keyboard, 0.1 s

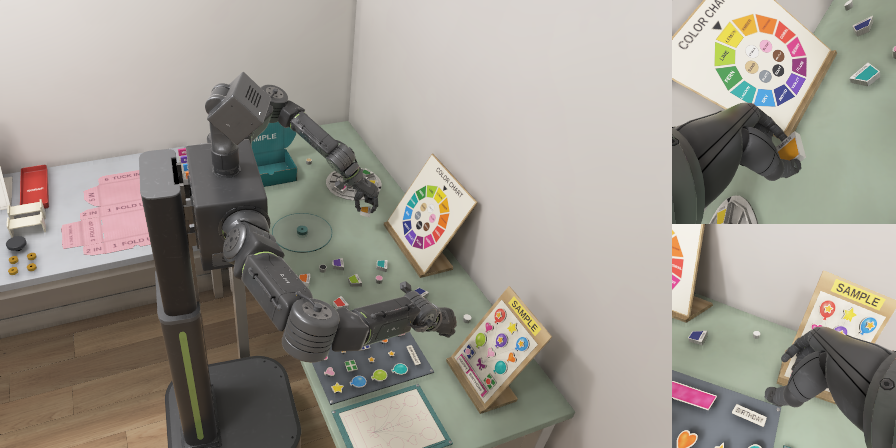R 298 1126 984, -9 93 37, 97 -1 24, 26, tips 13 12 104, 13 66 105, 5 36 63, -8 33 56, -18 33 50. L 153 1182 1516, -2 100 0, -99 -2 10, 17, tips 13 -18 104, 12 -57 105, 5 -37 53, -8 -35 48, -18 -34 43. Base. Camera 1265, 3 64 77, 100 -5 0

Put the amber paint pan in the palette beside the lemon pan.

R> a20 f1 w12 i2 e3 L> d2 r2 w26 e5 x15
